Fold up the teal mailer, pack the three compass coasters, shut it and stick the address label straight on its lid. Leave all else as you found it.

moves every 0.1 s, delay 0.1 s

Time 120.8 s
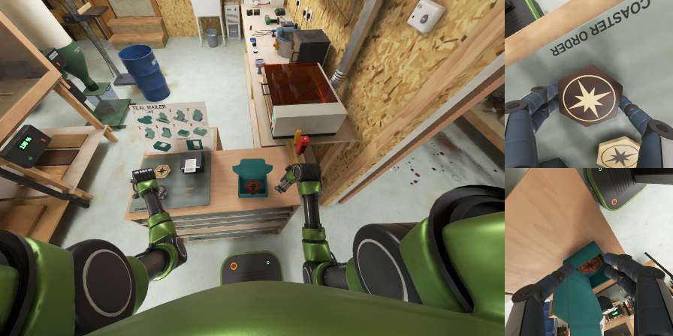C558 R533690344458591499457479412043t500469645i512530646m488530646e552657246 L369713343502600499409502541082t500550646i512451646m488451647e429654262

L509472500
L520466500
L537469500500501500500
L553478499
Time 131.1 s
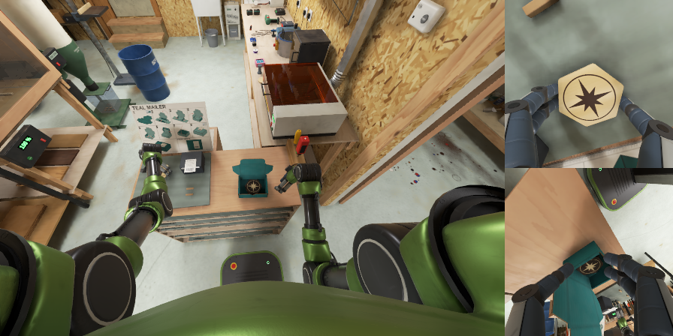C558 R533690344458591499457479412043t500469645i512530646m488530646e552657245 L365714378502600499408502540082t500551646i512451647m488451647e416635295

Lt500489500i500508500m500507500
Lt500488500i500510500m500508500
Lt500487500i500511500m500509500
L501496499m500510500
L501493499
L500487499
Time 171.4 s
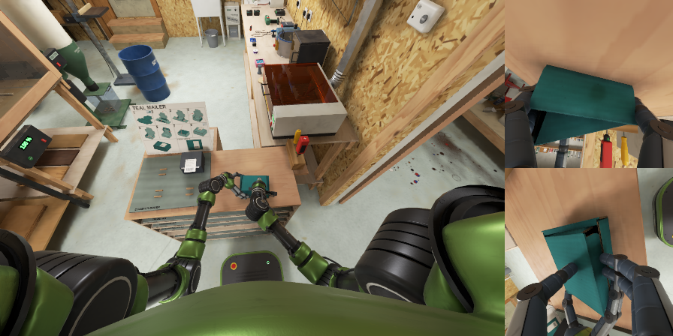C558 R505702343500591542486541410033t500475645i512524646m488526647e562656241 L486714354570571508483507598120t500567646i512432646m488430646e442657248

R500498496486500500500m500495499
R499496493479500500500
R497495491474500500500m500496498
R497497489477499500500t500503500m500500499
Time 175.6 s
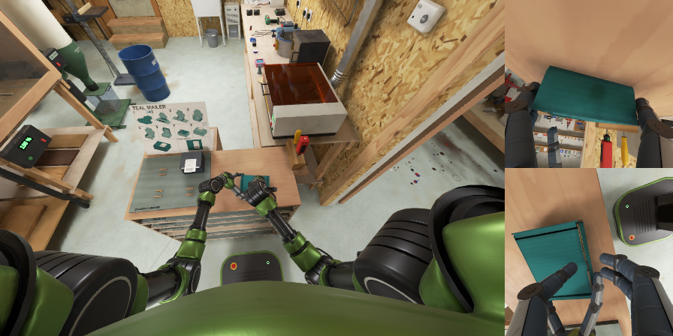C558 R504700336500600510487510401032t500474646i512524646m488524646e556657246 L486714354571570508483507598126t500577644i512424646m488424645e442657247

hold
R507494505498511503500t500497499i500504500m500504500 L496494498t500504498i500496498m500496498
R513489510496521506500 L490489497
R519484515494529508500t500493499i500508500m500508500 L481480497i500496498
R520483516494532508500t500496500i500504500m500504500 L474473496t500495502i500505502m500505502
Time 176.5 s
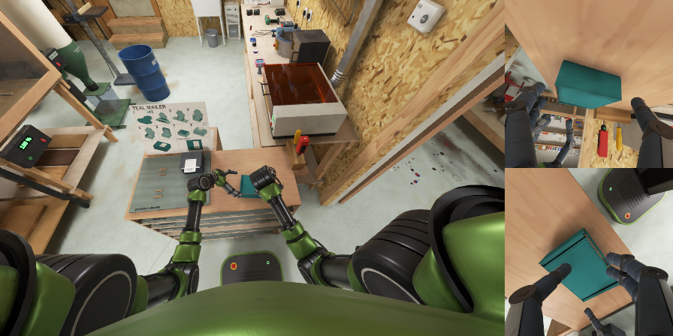C558 R512693343490599503443496418052t500465645i512534646m488534646e550657254 L476702352571570509479508597121t500570646i512432647m488431647e442657243

R521482515493532507500t500490500i500510500m500510500 L475459491485475494500t500489500i500511500m500511500
R520484515493530507500 L477470493487473492500t500489500i500511500m500511500
R514488510495522505500 L476481497488471489500t500489500i500511500m500512500
R508494505t500498500 L473489499490468485500t500489500i500511500m500512500
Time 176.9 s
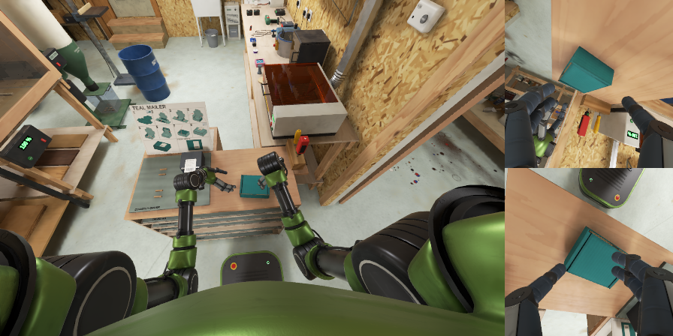C558 R519687348481598501418485445070t500456645i512543647m488542647e547657262 L466688350572568517456525586095t500556646i512445647m488444647e442657240

L470494500490466483500t500489500i500511500m500511500
R501499499500501500500 L468496500491464483500t500489500i500511500m500512500
R500499499 L468497501491464483500t500489500i500512500m500512500
L469497501491464483500t500488500i500512500m500512500
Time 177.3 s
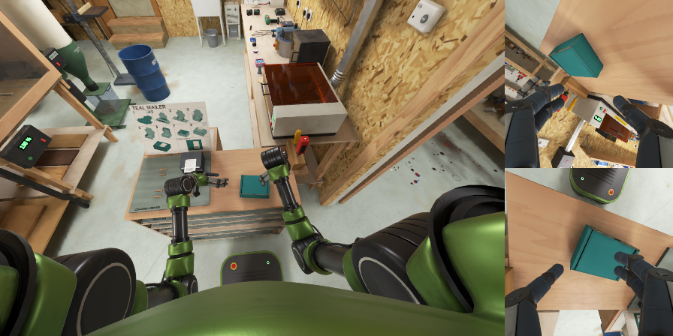C558 R521686349479598500413481454074t500454645i512545647m488545646e547656264 L457685350573557537434544561068t500543646i512458647m488458647e443657234

L472498501492467484500t500488500i500512500m500512500
L474498501492469485500t500488500i500512500m500512500
L474498502492469485500t500497499i500502499m500501499
L472497501491467484500t500493498i500506499m500506499
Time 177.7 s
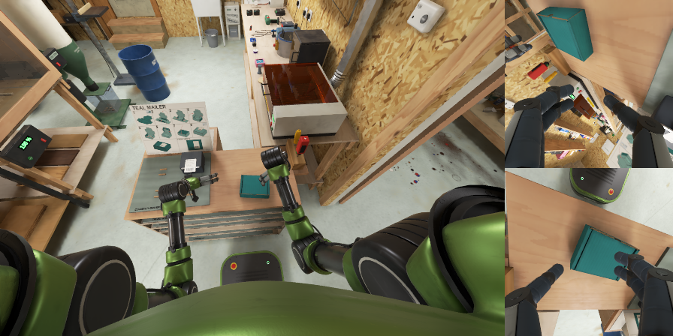C558 R521686350479598501413481454074t500454645i512545647m488545646e547656265 L447684351564549559426562528039t500529646i512472647m488473647e445657230

L471496502491465483500t500496500i500504500m500504500
L470496502491464483500
L470496502491464483500t500497500i500504500m500504500
L471496502491464483500t500492498i500506499m500506499
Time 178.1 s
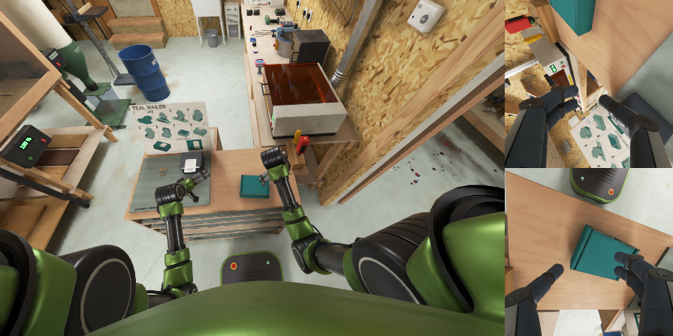C558 R521686350479598501413482454074t500454645i512545647m488545646e547656265 L437683353546545576436576493029t500523645i512477647m488477647e445657229

L473496503492467484500t500499500i500502500m500502500
L475497503492469485500t500495499i500504499m500504499
L474497503492469485500t500503501i500499500m500499500
L473496503492467484500t500502501
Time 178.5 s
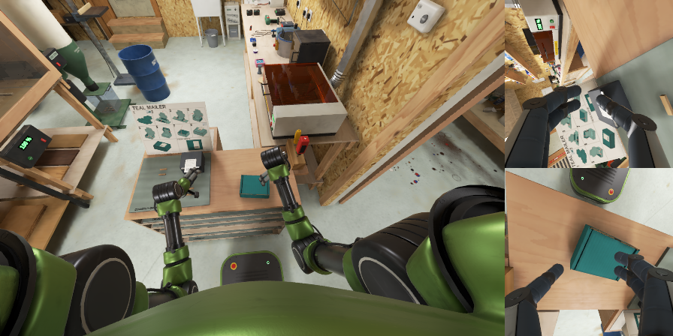C558 R521686350479598501413482454074t500454645i512545647m488545646e547656265 L427682354523547585460584464021t500519645i512481646m488481646e445657231

L472495503491465483500m500498501
L473496503491466483500
L480497502494475488500
hold
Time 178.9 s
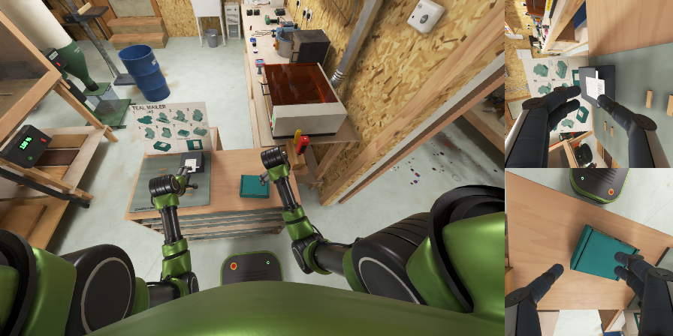C558 R521686350479598501413482454074t500454645i512545647m488545646e547656265 L417681355499553585494585447024t500521646i512480646m488480647e443657237

L496499499
hold
hold
hold
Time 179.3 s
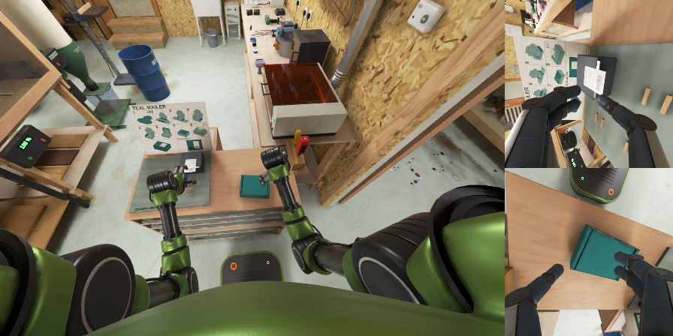C558 R521686349479598501413482454074t500454645i512545647m488545646e547656265 L414681355492556583505583445024t500521646i512480646m488480647e443657239

L500515501506500501500
L500531502513499501500
L500544502518498502500
L500544503521498502500
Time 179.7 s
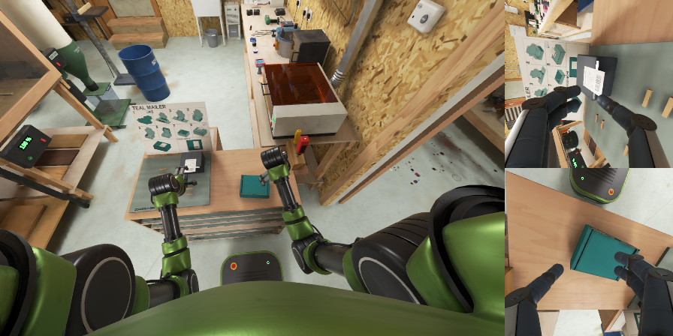C558 R521686349479598500413482454074t500454645i512545647m488545646e547656265 L414685356492551585505586449024t500521646i512480646m488480647e443657236

L499536511521499502500
L498525519519500502500
L498514525513500502500
L498506525507500501500
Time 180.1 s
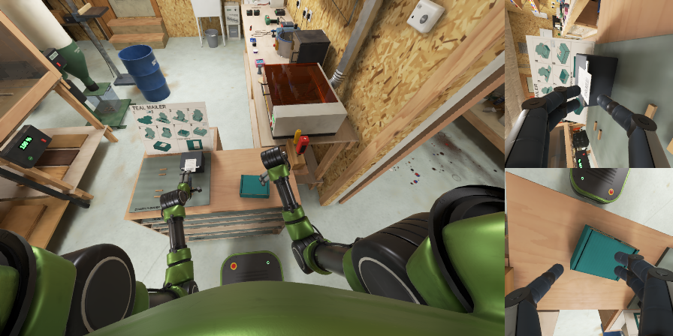C558 R521686350479598501413482454074t500454645i512545647m488545646e547656265 L413697360489530595504595470024t500521646i512480646m488480647e445657231

L499501520
L499499513
hold
hold
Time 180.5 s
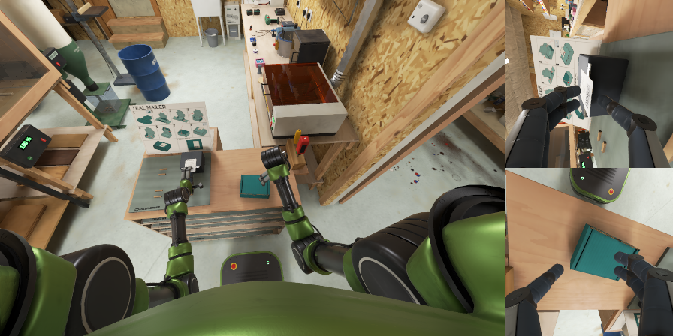C558 R521686349479598500413482454074t500454645i512545647m488545646e547656264 L413699367489525596503597476024t500521646i512480646m488480647e444657235

hold
Lt500496500i500503501m500505500
Lt500495500i500504501
Lt500495500i500505500m500506500
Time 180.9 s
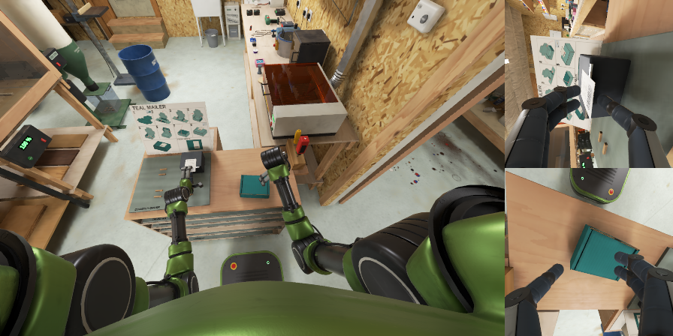C558 R521686350479598501413482454074t500454645i512545647m488545646e547656265 L413699368489525596503597476022t500520646i512480646m488481647e443657237

Lt500495500i500506500m500506500
Lt500495500i500506500m500506500
L500499499t500495500i500506500m500506500
Lt500495500i500506500m500506500
